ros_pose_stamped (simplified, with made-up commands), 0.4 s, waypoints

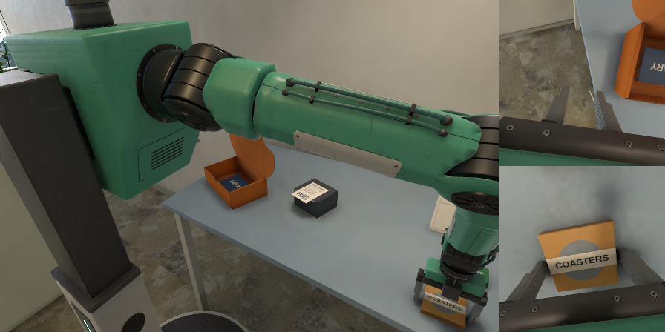R 358 -666 13, 1 0 -100, 3 -100 0, 106. L 557 368 178, 23 -10 -97, -41 -91 -1, 37. Base. Camera -272 -607 712, 68 55 -49, 59 -80 -8
right_pose: {position: {x: 0.3576, y: -0.6664, z: 0.0130}, orientation: {x: 1.000, y: 0.016, z: 0.003, w: 0.000}}
right_gripper: {position: 0.1055}
left_pose: {position: {x: 0.5570, y: 0.3677, z: 0.1785}, orientation: {x: 0.970, y: -0.208, z: 0.125, w: 0.023}}
left_gripper: {position: 0.0370}
base: {forward: 0.0000, left: 0.0000, turn_left: 0.000}

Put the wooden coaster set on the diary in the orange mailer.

right_pose: {position: {x: 0.3574, y: -0.6668, z: 0.0134}, orientation: {x: 1.000, y: 0.016, z: 0.002, w: -0.001}}
right_gripper: {position: 0.0895}
left_pose: {position: {x: 0.5568, y: 0.3680, z: 0.1784}, orientation: {x: 0.970, y: -0.208, z: 0.125, w: 0.022}}
base: {forward: -0.0001, left: 0.0000, turn_left: 0.000}
